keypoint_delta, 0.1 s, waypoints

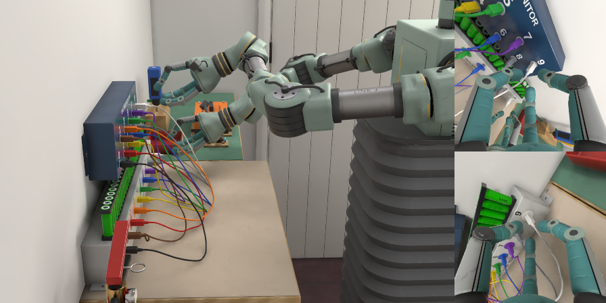R -149 547 1448, -90 44 -3, 44 90 1, 27, tips 0 -22 147, 19 11 147, -19 11 147. L -160 365 1314, -89 45 -3, -45 -89 -2, 27, tips 0 22 147, 19 -11 146, -19 -11 147. Base. Camera 635, 0 37 93, 100 0 0

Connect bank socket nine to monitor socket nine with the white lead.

R541424515514544501551553502t500493500i506504500m493504500 L541423488513544501550553501t500507500i507496501m494496500 B500500501
